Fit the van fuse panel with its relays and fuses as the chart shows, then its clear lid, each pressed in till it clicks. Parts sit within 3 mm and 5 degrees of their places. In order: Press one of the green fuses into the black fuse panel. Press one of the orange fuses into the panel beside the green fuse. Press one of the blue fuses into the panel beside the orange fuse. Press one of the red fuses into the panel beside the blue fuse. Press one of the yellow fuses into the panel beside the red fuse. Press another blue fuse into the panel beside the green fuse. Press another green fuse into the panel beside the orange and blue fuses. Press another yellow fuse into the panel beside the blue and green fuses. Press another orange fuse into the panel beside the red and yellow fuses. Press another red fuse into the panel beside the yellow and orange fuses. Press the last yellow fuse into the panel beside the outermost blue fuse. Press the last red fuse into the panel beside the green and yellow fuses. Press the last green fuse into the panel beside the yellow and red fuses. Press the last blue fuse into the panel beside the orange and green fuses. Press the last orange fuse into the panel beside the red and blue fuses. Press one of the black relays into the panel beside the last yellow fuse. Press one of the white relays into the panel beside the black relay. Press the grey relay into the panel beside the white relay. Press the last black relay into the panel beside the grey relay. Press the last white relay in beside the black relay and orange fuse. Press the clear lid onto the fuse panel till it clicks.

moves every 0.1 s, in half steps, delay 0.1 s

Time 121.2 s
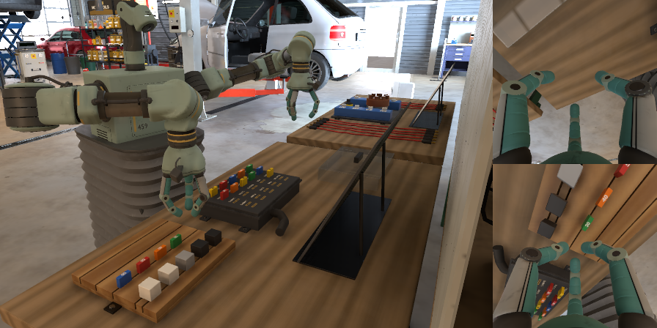C520 R466593431500600500413500549024t500480647i517510646m483510647e395533427 L548572582500600500452500412071t500543646i537478646m463478646e526534645

R420504377
R426508385
R437516402
R448526422
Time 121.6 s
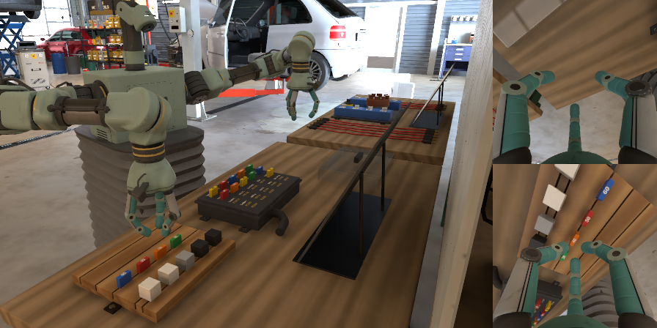C520 R455594413500600501413500549024t500480647i517510646m483510647e385534426 L548572582500600500452500412071t500543646i537478646m463478646e526534645

R466530449
R480530472
R490520487
hold
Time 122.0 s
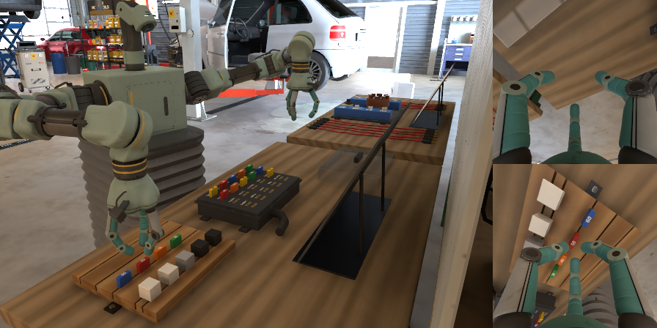C520 R450599407500600500413500549024t500480647i517510646m483510647e382537425 L548572582500600500452500412071t500543646i537478646m463478646e526534645

hold
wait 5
R500498503
hold
hold
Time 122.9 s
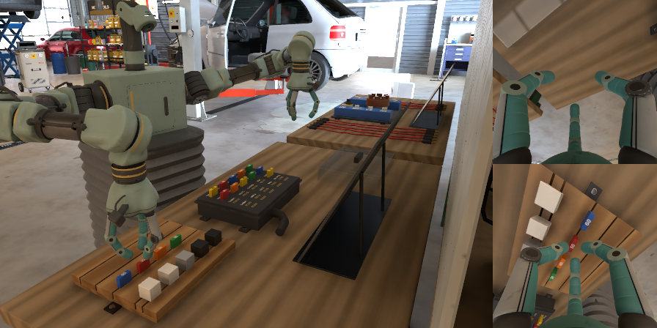C520 R450599407500600500413500549024t500480647i517510646m483510647e382537425 L548572582500600500452500412071t500543646i537478646m463478646e526534645

hold
hold
R496512501500498500500
R496524501
R496534501
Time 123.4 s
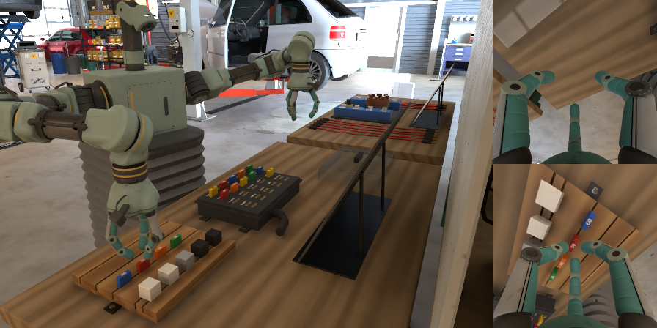C520 R451600407500600500412500548024t500480647i517510646m483510647e382538425 L548572582500600500452500412071t500543646i537478646m463478646e526534645

R497534500t500505500i497498500m504497500
R499528501t500506500i496498500m505497500
R499518501t500506500i496497500m505497500
Rt500506500i496497500m505497500
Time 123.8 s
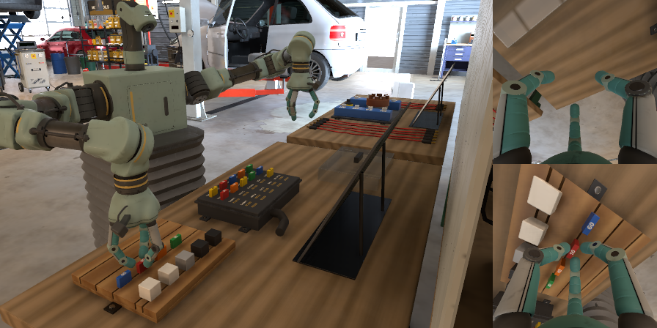C520 R450605407500600500412500548016t500485647i514509647m486508647e382540425 L548572582500600500452500412071t500543646i537478646m463478646e526534645

Rt500502499i499499499m502498499
Rt500516490i481489487m519488486
Rt500530478i466479469m534479467
Rt500538468i462476457m539475454
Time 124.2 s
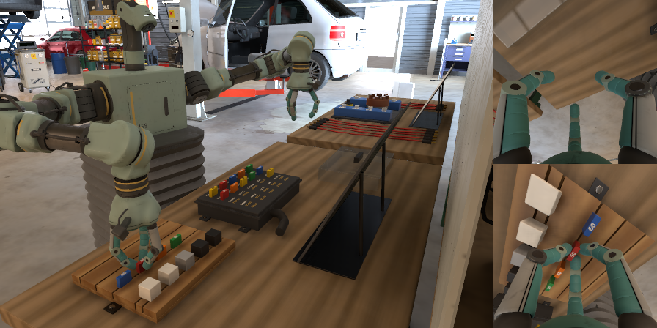C520 R451606407500600500412500548005t500487646i507507643m494507644e382541424 L548572582500600500452500412071t500543646i537478646m463478646e526534645

Ri467476463m534475460
Rt500536471i466477461m535476458
R497496500
R497484500
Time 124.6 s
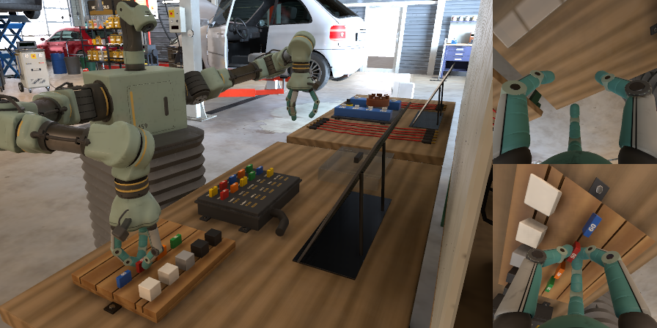C520 R451606407500600500412500548003t500489645i505507642m495507643e382541424 L548572582500600500452500412071t500543646i537478646m463478646e526534645

R497468500
R499442504
R503420511
R520408537
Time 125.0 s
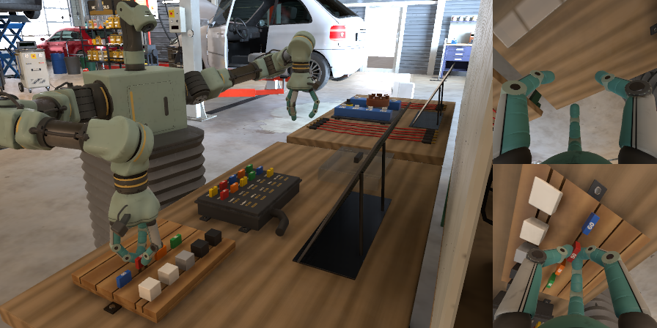C520 R450602407500600500412500548003t500489645i505507642m495507643e382537425 L548572582500600500452500412071t500543646i537478646m463478646e526534645

R538414567
R555436595
R567460613
R573480622
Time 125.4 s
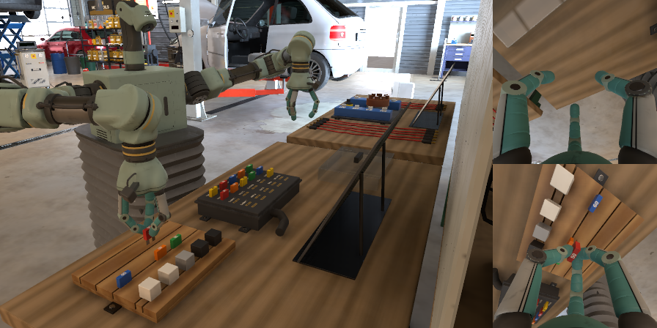C520 R457590416500600500412500548003t500489645i505507642m495507643e388531426 L548572582500600500452500412071t500543646i537478646m463478646e526534645

R576490628
R574494629
R576494630
R576496630
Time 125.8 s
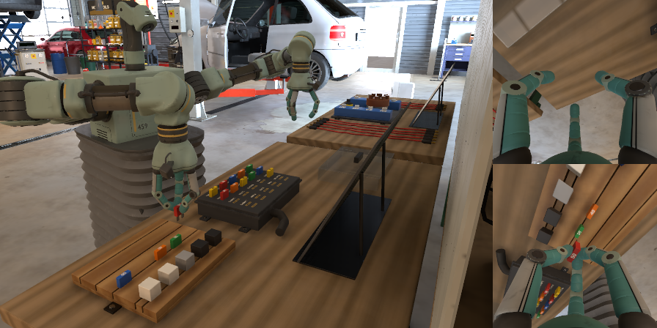C520 R469588435500600500412500548003t500489645i505507642m495507643e400530429 L548572582500600500452500412071t500543646i537478646m463478646e526534645

R576496630
R574496629e607510543
R574496629
R574496629
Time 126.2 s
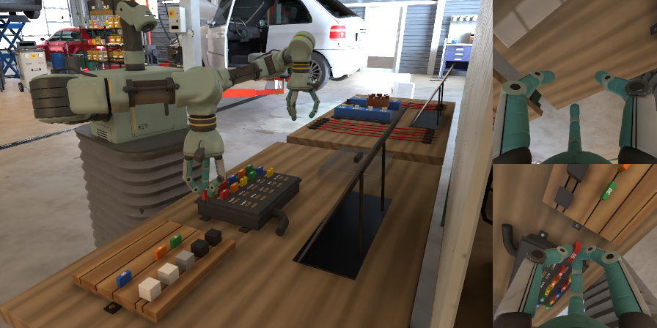C520 R481588455500600500412500548003t500489645i505507642m495507643e416530435 L548572582500600500452500412071t500543646i537478646m463478646e526534645

R576496628
R574496629
R574496629
R574496629
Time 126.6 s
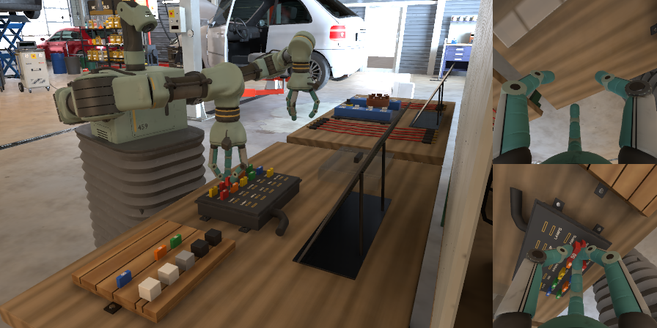C520 R494587475500600500412500548003t500489645i505507642m495507643e433531445 L548572582500600500452500412071t500543646i537478646m463478646e526534645

R576496628
R572500620
R565506611
R549522589
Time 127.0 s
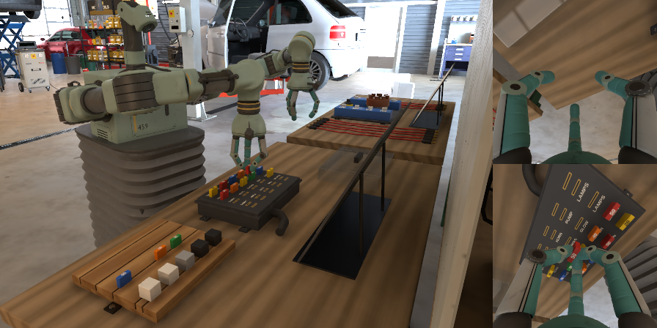C520 R506587494500600500412500548003t500489645i505507642m495507643e447531459 L548572582500600500452500412071t500543646i537478646m463478646e526534645

R535536564
R520542537
R508536517
R501524507
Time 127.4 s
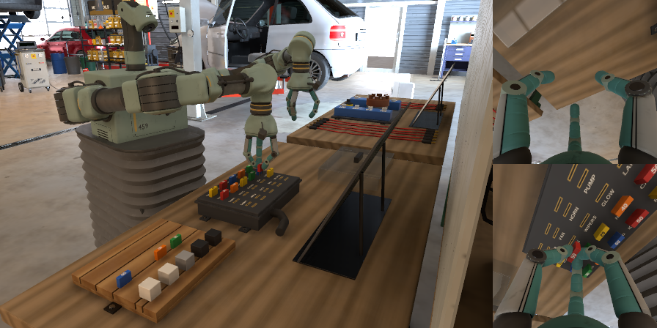C520 R512593504500600500412500548003t500489645i505507642m495507643e453535466 L548572582500600500452500412071t500543646i537478646m463478646e526534645

hold
R496504501
hold
hold
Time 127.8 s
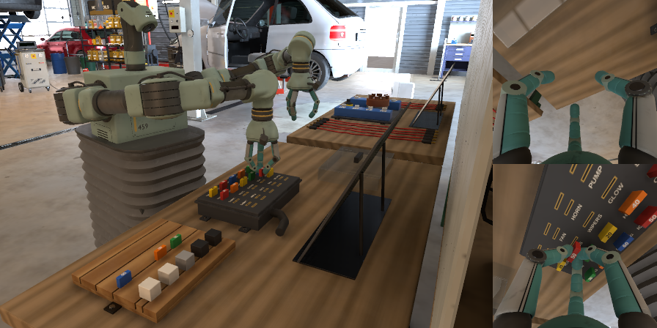C520 R512595504500600500412500548003t500489645i505507642m495507643e453536466 L548572582500600500452500412071t500543646i537478646m463478646e526534645

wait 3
R496496499
hold
hold
R496498499
R497502497
R497506497500498500500
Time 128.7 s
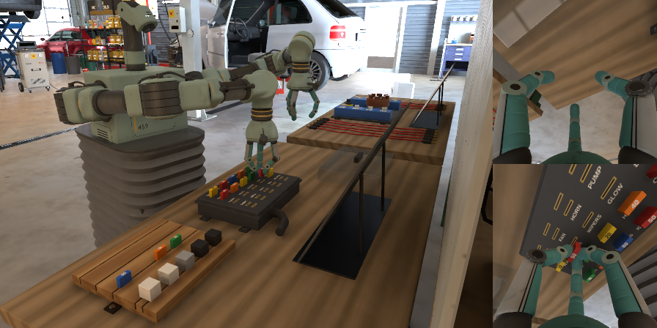C520 R512595504500600500412500548003t500489645i505507642m495507643e453536465 L548572582500600500452500412071t500543646i537478646m463478646e526534645

R497510497
R497512497
R496514499
R497514500
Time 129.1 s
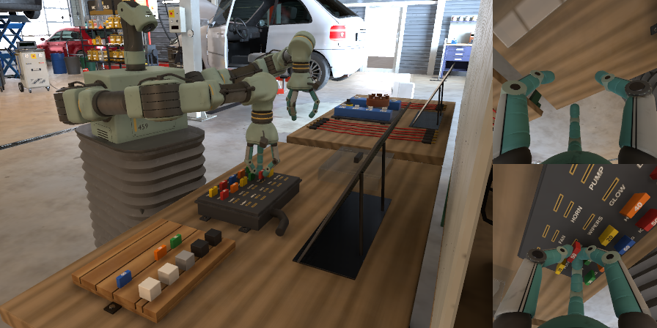C520 R512597504500600500412500547003t500489645i505507642m495507643e453537465 L548572582500600500452500412071t500543646i537478646m463478646e526534645

R496514499
R496518499i467476461
R496520499
R496520499
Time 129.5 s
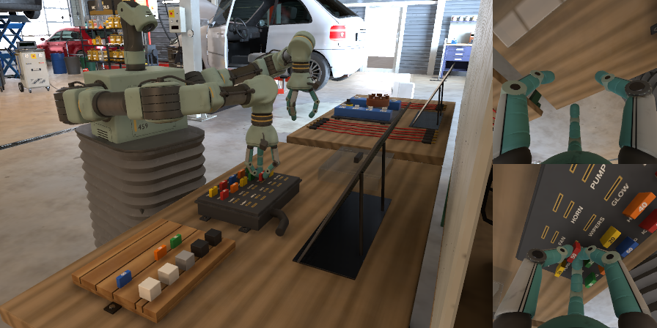C520 R512599504500600500412500547003t500489645i505507642m495507643e453538465 L548572582500600500452500412071t500543646i537478646m463478646e526534645

R496522499
R496524499t500535472
hold
hold
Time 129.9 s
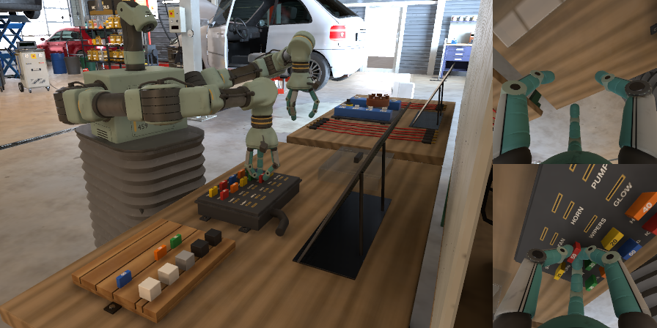C520 R513600504501600500412500547003t500489645i505508642m495507643e453539465 L548572582500600500452500412071t500543646i537478646m463478646e526534645

hold
R496506499t500520488i480486484m521485483
R496498499t500501500i499500500m501500500
R496496499t500499500i501501500m499501500
Rt500498500i502501500m498501500
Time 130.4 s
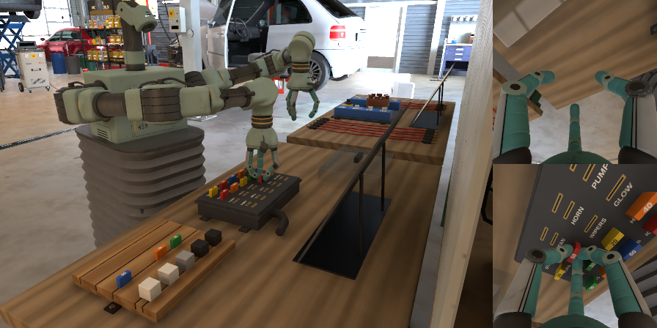C520 R513600504500600500412500547007t500487646i506509643m494509644e453539465 L548572582500600500452500412071t500543646i537478646m463478646e526534645

R494496500t500497499
R494492500m499500499
R496480501
R494468497
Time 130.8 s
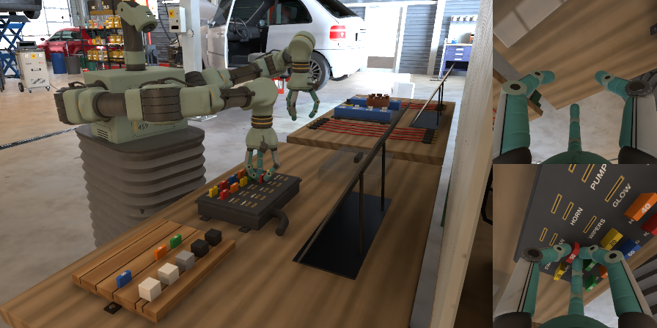C520 R512599503500600500412500547011t500484645i507509643m492509643e453538465 L548572582500600500452500412071t500543646i537478646m463478646e526534645

R487452484
R475444466i502500500m498501500e477472474
R454452433t500498501i505501502m495501502
R435468406t500497502i507501503m493500503
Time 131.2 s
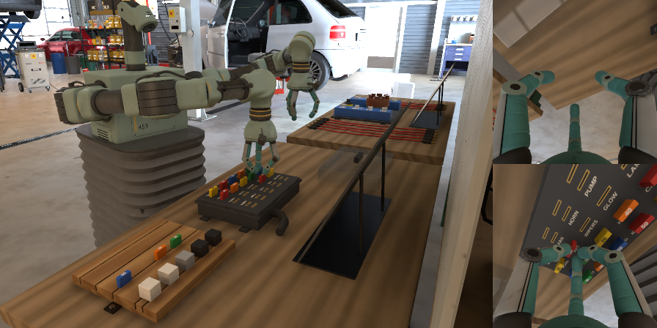C520 R510592499500600500412500547013t500484645i509509643m490510643e450534461 L548572582500600500452500412071t500543646i537478646m463478646e526534645

R423484385t500497502i507501503m494500503
R417494377t500498501i505500502m496500502
R414500374t500498500i503500501m497500501
R414502374499502501500
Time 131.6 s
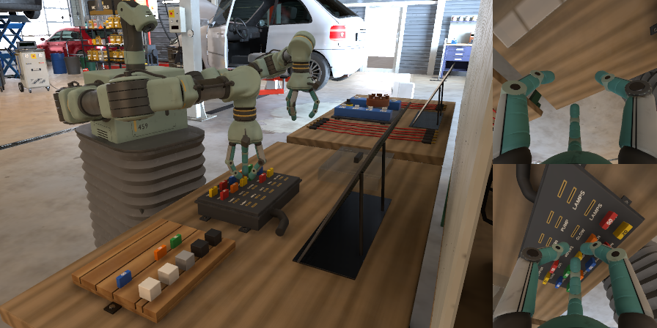C520 R498591481500600500412500547022t500481646i516510646m484510646e436533447 L548572582500600500452500412071t500543646i537478646m463478646e526534645

R413504372
R413504372i501500500
R413504372
R413502372
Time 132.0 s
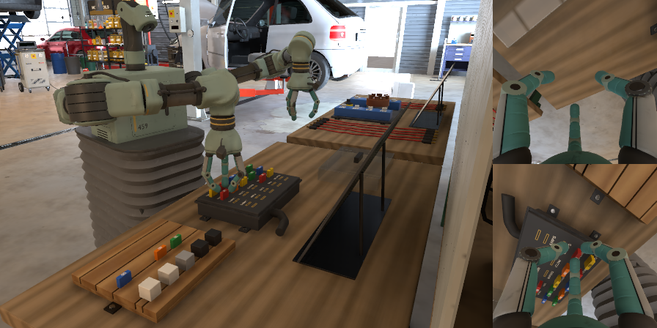C520 R485592462500600500412500548024t500480646i517510646m483510647e419533436 L548572582500600500452500412071t500543646i537478646m463478646e526534645

R413502372
R416502372
R420506379
R425510388
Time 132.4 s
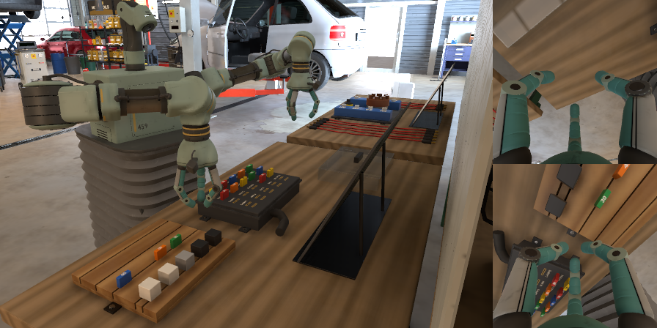C520 R472593443500600500412500548024t500480646i517510646m483510647e403533429 L548572582500600500452500412071t500543646i537478646m463478646e526534645

R435518406
R448526425
R465530450
R479530473
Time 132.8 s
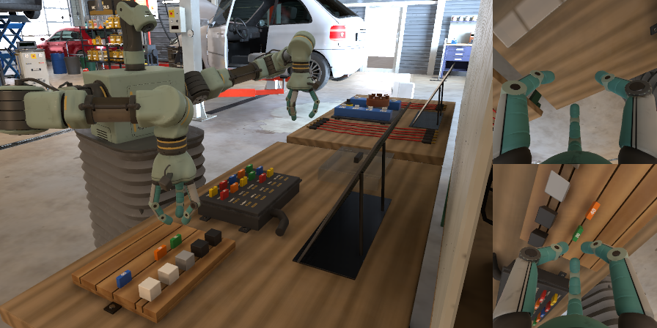C520 R463596430500600500412500548024t500480646i517510646m483510647e393535426 L548572582500600500452500412071t500543646i537478646m463478646e526534645

R490520490
R494510497
hold
R497500500
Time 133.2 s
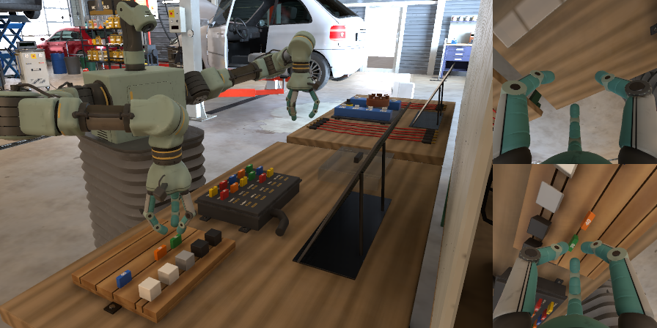C520 R462599428500600500412500548024t500480646i517510646m483510647e392536426 L548572582500600500452500412071t500543646i537478646m463478646e526534645

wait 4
R499498501
hold
hold
R500514503
R500528506501502499500
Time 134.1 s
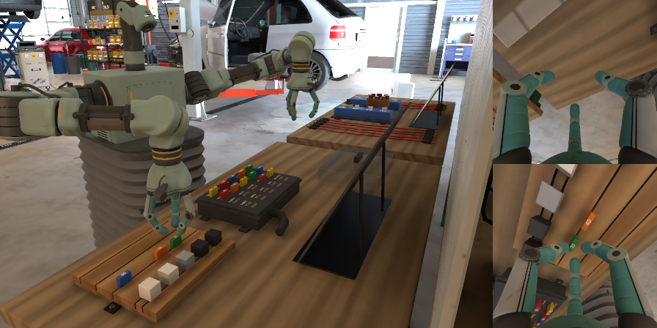C520 R463599428500600500412500548024t500480646i517510646m483510647e392537426 L548572582500600500452500412071t500543646i537478646m463478646e526534645

R499538504
R497536503t500503500i497498500m504498500
R497526500t500504500i496498500
R497518500t500504500m505497500
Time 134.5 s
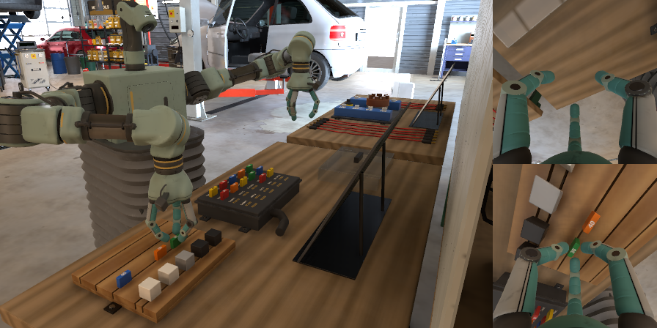C520 R463605429500600500413500549019t500482646i515509646m485508647e392540426 L548572582500600500452500412071t500543646i537478646m463478646e526534645

Rt500504500i496498500m505497500
Rt500504500i496498500m505497500
Rt500499500i496498500m500500499
Ri496497500m499500499
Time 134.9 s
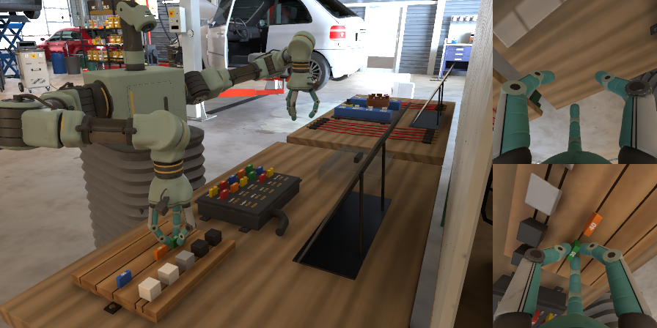C520 R463606429500600500413500549012t500484647i511507647m489507647e392541426 L548572582500600500452500412071t500543646i537478646m463478646e526534645

Ri496497500
Rt500501500i500499500m500499500
Rt500516492i482489487m519489488
R499496501t500530481i467480468m535480470
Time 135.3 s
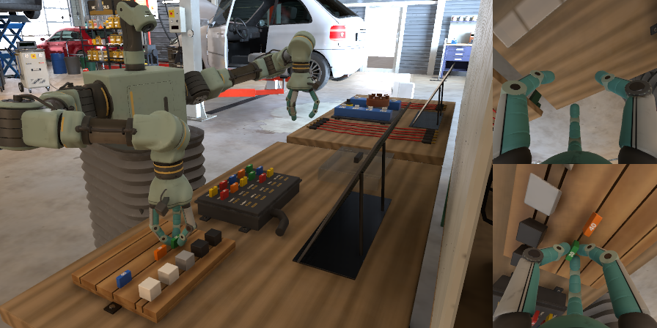C520 R463606429500600500413500549007t500485646i507505646m492506645e392541426 L548572582500600500452500412071t500543646i537478646m463478646e526534645

R499486501t500538470i462476453m539476455
R499470501t500536471
R499444501i463476455m536477457
R503420508t500535473
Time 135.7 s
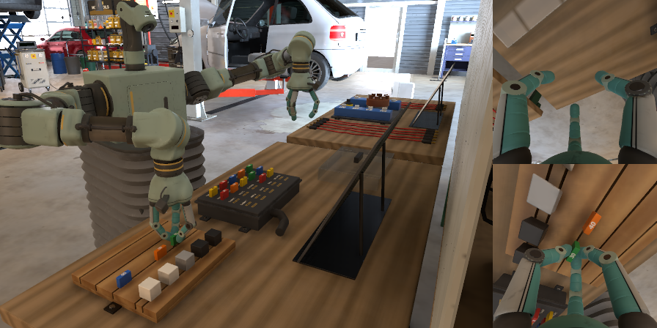C520 R463603429500600500413500549002t500487644i504505644m495506643e392539426 L548572582500600500452500412071t500543646i537478646m463478646e526534645

R518410533
R537412560
R556434588
R567458605
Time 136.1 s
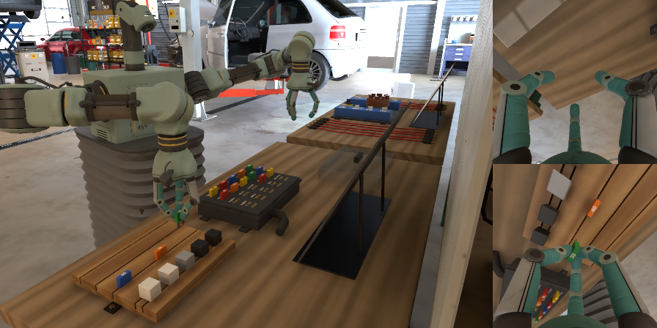C520 R468591436500600500413500549002t500487644i504506644m495506643e397532428 L548572582500600500452500412071t500543646i537478646m463478646e526534645

R574478618
R576488622e606502539
R577492623
R576494622
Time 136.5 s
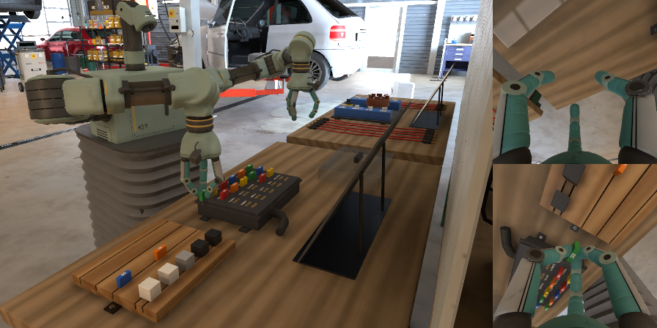C520 R480588454500600500413500549002t500487644i504506644m495506643e412530433 L548572582500600500452500412071t500543646i537478646m463478646e526534645

R577494623
R577494623
R577494623
R577496621
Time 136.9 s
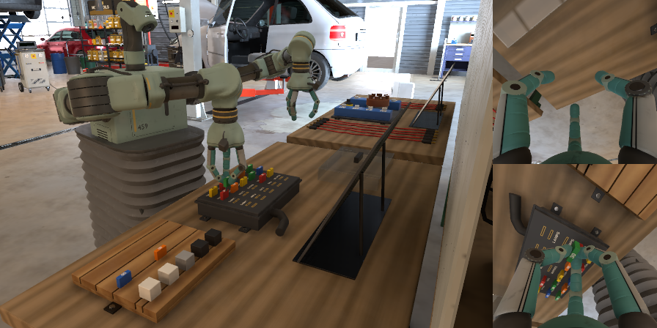C520 R493587472500600500413500549002t500487644i504506644m495506643e429530442 L548572582500600500452500412071t500543646i537478646m463478646e526534645

R572500615
R565508605
R552522584
R535536561
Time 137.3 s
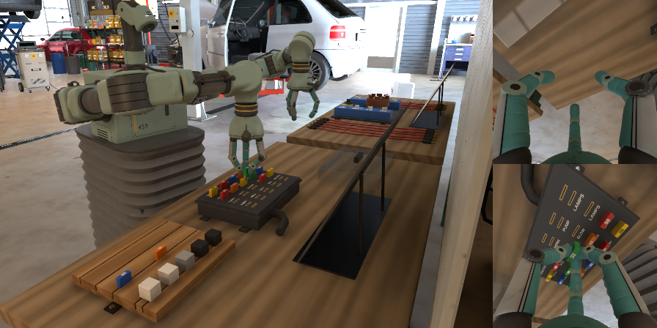C520 R504588489500600500413500549002t500487644i504506644m495506643e442531454 L548572582500600500452500412071t500543646i537478646m463478646e526534645

R520540534
R508536517
R501524507
hold
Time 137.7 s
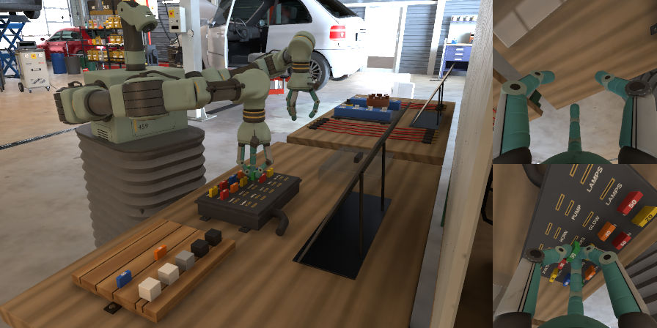C520 R507594493500600500413500549002t500487644i504506644m495506643e446535457 L548572582500600500452500412071t500543646i537478646m463478646e526534645

hold
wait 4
R496496499
R494496497
hold
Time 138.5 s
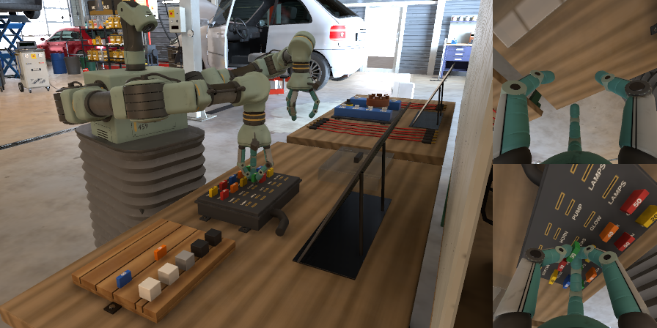C520 R507595493500600500413500549002t500487644i504506644m495506643e446535457 L548572582500600500452500412071t500543646i537478646m463478646e526534645

hold
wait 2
R496498501
R496502501
R494506503
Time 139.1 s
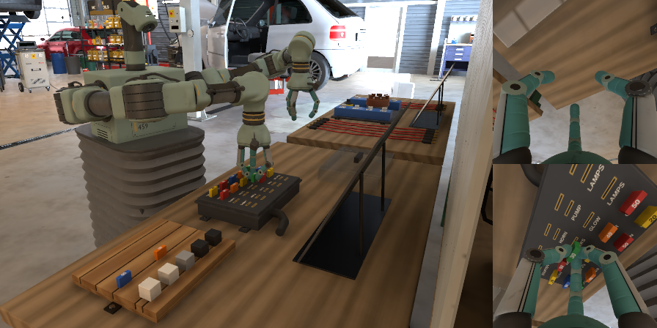C520 R507595493500600500413500549002t500487644i504506644m495506643e446535456 L548572582500600500452500412071t500543646i537478646m463478646e526534645

R494510500
R494510500
R497510500
R497512500
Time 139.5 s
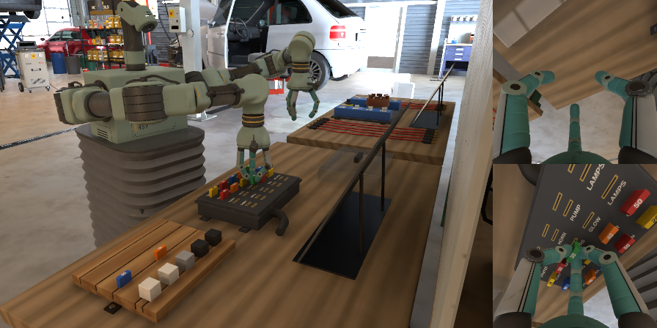C520 R506597493500600500413500549002t500487644i504506644m495506643e446537456 L548572582500600500452500412071t500543646i537478646m463478646e526534645

R497512500
R497512500
R497514500
R499518499
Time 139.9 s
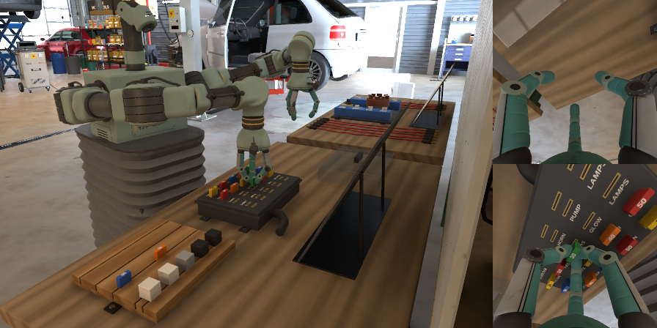C520 R506598493500600500413500549002t500487644i504506644m495506643e446538456 L548572582500600500452500412071t500543646i537478646m463478646e526534645

R499518499
R497518500
R497522500
R496522499
